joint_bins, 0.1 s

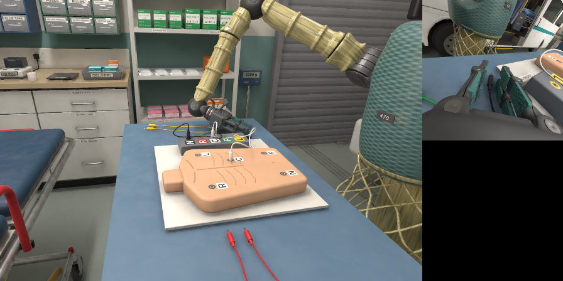R joints 126 37 0 101 7 -89 24, 520 -342 30, -68 68 -28, 71 70 0, 26. Torso joints 563. Base. Camera 1009 590 435, -32 -86 -40, -94 33 3

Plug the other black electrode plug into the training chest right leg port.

128 128 128 128 128 128 128 0 128 128 128 128
